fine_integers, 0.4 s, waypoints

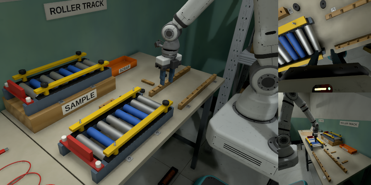R 415 116 158, 0 1 -100, -22 -98 -1, 40. Base. Camera -51 850 622, 55 -65 -52, -75 -66 2
41548,11582,15841,-31137,3457,42,3993,0,0,0

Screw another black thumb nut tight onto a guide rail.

50450,-710,15712,-31300,-2826,51,3993,-2,-5,6
